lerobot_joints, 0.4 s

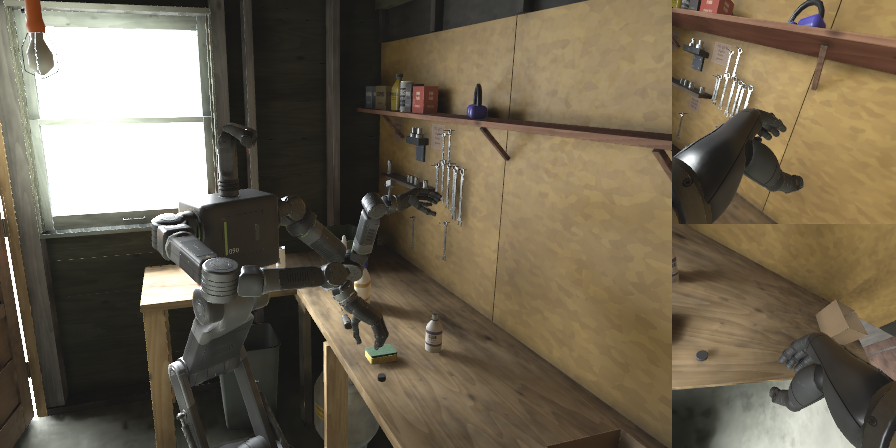R joints 80 6 -91 78 -125 58 -134, 522 117 207, 0 0 -100, 82 57 0, 38, tips 15 20 124, 21 74 125, 4 73 125, -12 74 122, -27 75 109. L joints 21 39 22 129 -29 -91 85, 376 590 508, 75 57 -34, 41 -80 -44, 75, tips 15 -1 125, 21 -92 126, 4 -92 126, -12 -93 122, -27 -90 109. Torso joints 381. Camera 1466 -856 904, -72 65 -25, 67 74 0
{"right_j1.pos": 80.4, "right_j2.pos": 6.2, "right_j3.pos": -91.2, "right_j4.pos": 78.1, "right_j5.pos": -124.7, "right_j6.pos": 57.7, "right_j7.pos": -133.9, "right_grip.pos": 40, "right_thumb_x.pos": 15.2, "right_thumb_y.pos": 19.9, "right_thumb_z.pos": 124.2, "right_index_x.pos": 21.4, "right_index_y.pos": 73.5, "right_index_z.pos": 125.4, "right_middle_x.pos": 4.4, "right_middle_y.pos": 72.9, "right_middle_z.pos": 125.4, "right_ring_x.pos": -12.4, "right_ring_y.pos": 73.8, "right_ring_z.pos": 121.8, "right_little_x.pos": -27.4, "right_little_y.pos": 75.3, "right_little_z.pos": 109.5, "left_j1.pos": 20.7, "left_j2.pos": 38.9, "left_j3.pos": 21.7, "left_j4.pos": 129.0, "left_j5.pos": -28.8, "left_j6.pos": -90.6, "left_j7.pos": 84.6, "left_grip.pos": 79, "left_thumb_x.pos": 14.8, "left_thumb_y.pos": -1.4, "left_thumb_z.pos": 124.5, "left_index_x.pos": 21.3, "left_index_y.pos": -91.7, "left_index_z.pos": 125.7, "left_middle_x.pos": 4.1, "left_middle_y.pos": -92.0, "left_middle_z.pos": 125.7, "left_ring_x.pos": -12.4, "left_ring_y.pos": -92.6, "left_ring_z.pos": 121.6, "left_little_x.pos": -26.7, "left_little_y.pos": -90.2, "left_little_z.pos": 108.7, "t1.pos": 381.3}

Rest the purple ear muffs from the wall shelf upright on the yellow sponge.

{"right_j1.pos": 80.5, "right_j2.pos": 6.2, "right_j3.pos": -91.1, "right_j4.pos": 78.2, "right_j5.pos": -124.7, "right_j6.pos": 57.8, "right_j7.pos": -133.9, "right_grip.pos": 40, "right_thumb_x.pos": 15.4, "right_thumb_y.pos": 19.1, "right_thumb_z.pos": 124.2, "right_index_x.pos": 21.4, "right_index_y.pos": 73.6, "right_index_z.pos": 125.4, "right_middle_x.pos": 4.4, "right_middle_y.pos": 72.9, "right_middle_z.pos": 125.4, "right_ring_x.pos": -12.4, "right_ring_y.pos": 74.3, "right_ring_z.pos": 121.7, "right_little_x.pos": -26.8, "right_little_y.pos": 74.7, "right_little_z.pos": 109.4, "left_j1.pos": 35.6, "left_j2.pos": 52.0, "left_j3.pos": 18.4, "left_j4.pos": 121.8, "left_j5.pos": -20.2, "left_j6.pos": -93.1, "left_j7.pos": 73.8, "left_grip.pos": 79, "left_thumb_x.pos": 14.5, "left_thumb_y.pos": -1.7, "left_thumb_z.pos": 124.6, "left_index_x.pos": 21.3, "left_index_y.pos": -92.7, "left_index_z.pos": 125.6, "left_middle_x.pos": 4.1, "left_middle_y.pos": -92.2, "left_middle_z.pos": 125.8, "left_ring_x.pos": -12.4, "left_ring_y.pos": -92.7, "left_ring_z.pos": 121.6, "left_little_x.pos": -27.6, "left_little_y.pos": -93.8, "left_little_z.pos": 107.2, "t1.pos": 381.2}
